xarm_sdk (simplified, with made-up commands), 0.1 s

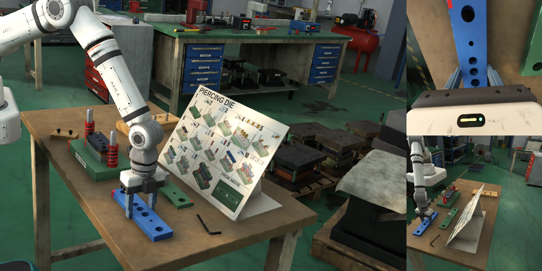R 421 -490 14, 0 1 -100, 99 13 0, 56. Base. Camera 40 -1428 652, 47 80 -37, 88 -46 11
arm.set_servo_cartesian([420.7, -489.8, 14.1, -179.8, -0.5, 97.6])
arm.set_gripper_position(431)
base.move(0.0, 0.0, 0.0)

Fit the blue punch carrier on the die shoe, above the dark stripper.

arm.set_servo_cartesian([420.9, -489.8, 46.8, -179.9, -0.4, 97.6])
arm.set_gripper_position(354)
base.move(-0.1, 0.0, 0.0)
